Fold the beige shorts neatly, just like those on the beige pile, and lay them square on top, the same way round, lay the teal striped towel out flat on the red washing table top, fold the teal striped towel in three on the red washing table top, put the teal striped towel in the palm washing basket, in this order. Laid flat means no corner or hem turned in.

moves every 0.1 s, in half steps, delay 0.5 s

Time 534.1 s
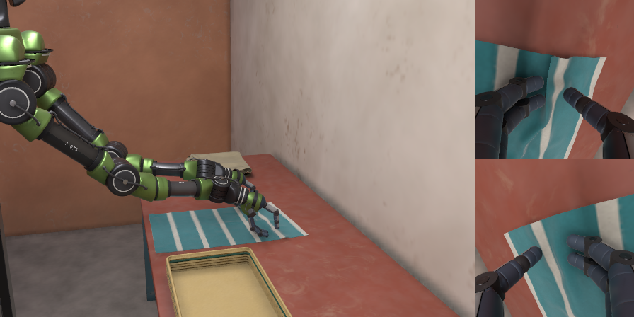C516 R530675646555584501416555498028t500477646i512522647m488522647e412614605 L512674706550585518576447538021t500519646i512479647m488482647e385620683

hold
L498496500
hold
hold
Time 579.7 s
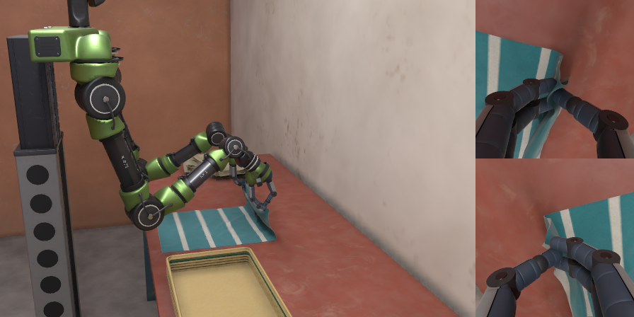C516 R521652639518598503402518492000t500500641i512503645m488503644e426641598 L504654705517598506589482541000t500506642i512494645m488495645e400641694

R452538487499500512500 L458536489495500511500
R458540489499500512500 L463536490495500513500
R463542490497500512500 L467536492495500511500
R469542491497498512500 L473536493495500511500
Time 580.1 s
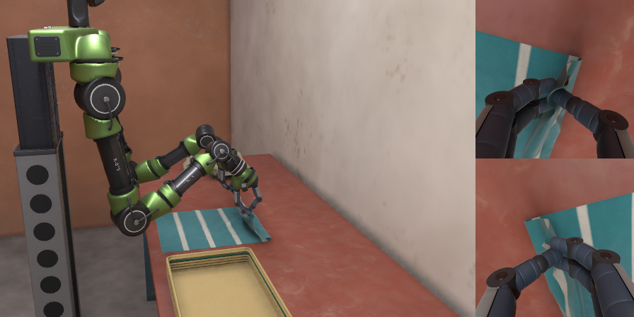C516 R510655636514599503401514492000t500500641i512503645m488503644e419643594 L494658703513599504590486541000t500506642i512494645m488495645e393643694

R473540493499498512500 L477534495495500511500
R477536493499500512500 L481532496495500511500
R481534494499500510500 L484530498495500509500
R485530496499500508500 L488528497497500506500
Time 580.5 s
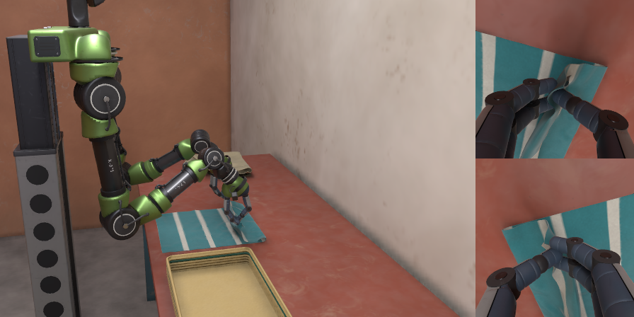C516 R500664634506600502400506492000t500500641i512503645m488503644e411644590 L485665700506600501591495542000t500506642i512494645m488495645e386643694

R490526497501500506500 L492522499497500506500
R494514499500500504500 L494514499t500484492
R496506498
hold
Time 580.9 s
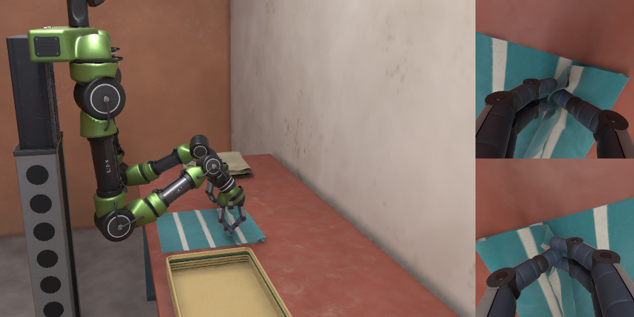C516 R496671632498600501400499492000t500500641i512503645m488503644e409644589 L481671699499600498591502542000t500506642i512494645m488495645e384644694

Li500513494
Lm500514493
hold
hold
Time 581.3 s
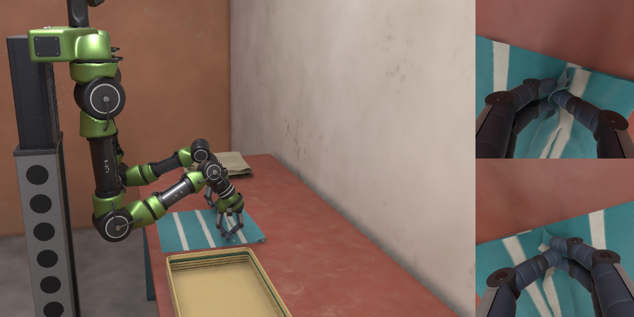C516 R494675632495600501400495492000t500500641i512503645m488503644e408644588 L480675699496600496591506542000t500506642i512494645m488495645e384644694

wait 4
R496500500t500509495i500490495m500491496 L498498498t500487494i500511495m500511495
Rt500498501i500501499m500501500 L496498498t500498499i500502499m500501499
R496498498t500490504i500507501m500507502 Lt500507502i500494501m500493501
R496498498t500482504i500515501m500514502 L496498498t500513503i500488502m500487502
Rt500489504i500508502m500508502 L496498498t500511503i500491502m500490502
R496500498t500486502i500512501m500512501 L496500498t500512502i500489501m500489501
R496498498t500495501i500504501m500505501 L496498498t500504500i500496500m500496500
R496492498500500502500t500491500i500508500m500509500 L496492500t500506500i500493500m500494500
